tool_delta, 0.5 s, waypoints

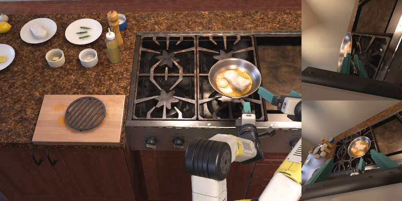R 348 1041 797, -27 50 82, 93 35 10, 110. L 292 1274 914, 13 30 94, 3 95 -31, 11. Camera 2348, -6 80 60, 100 7 0

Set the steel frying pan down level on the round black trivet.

R500500500500500500500 L472498489506491498489
